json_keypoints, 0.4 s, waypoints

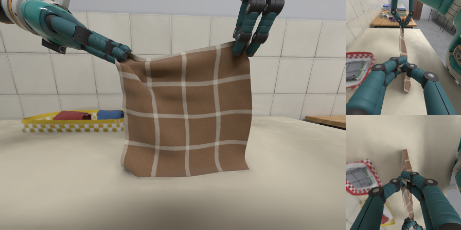R 404 -142 1010, 1 13 -99, -99 15 1, 0, tips 0 -4 146, 12 4 147, -12 3 148. L 417 80 997, -9 -91 -41, -100 10 -1, 0, tips 0 4 145, 12 -1 147, -12 -4 148. Base. Head -3 12. Camera 185 -5 934, 98 -5 -21, -5 -100 0
{"right": {"points": [402.3, -157.8, 1128.9, 413.6, -143.7, 1009.9, 393.9, -140.8, 1010.0], "thumb": [0.0, -3.9, 145.7], "index": [11.5, 3.8, 146.7], "middle": [-11.5, 3.2, 148.0]}, "left": {"points": [427.6, 188.6, 1045.7, 407.1, 80.5, 996.8, 427.0, 78.5, 996.9], "thumb": [0.0, 3.6, 144.8], "index": [11.5, -1.0, 147.0], "middle": [-11.5, -3.7, 147.8]}, "base": [0.0, 0.0, 0.000], "head": [-0.051, 0.210]}

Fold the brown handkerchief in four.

{"right": {"points": [412.9, -158.4, 1129.2, 424.3, -144.3, 1010.1, 404.5, -141.3, 1010.2], "thumb": [0.0, 9.9, 138.7], "index": [11.5, -7.2, 141.5], "middle": [-11.5, -10.3, 141.0]}, "left": {"points": [439.4, 187.6, 1049.9, 418.9, 79.5, 1001.0, 438.8, 77.5, 1001.1], "thumb": [0.0, -9.1, 138.1], "index": [11.5, 9.9, 141.3], "middle": [-11.5, 9.0, 141.7]}, "base": [0.1, 0.1, 0.000]}
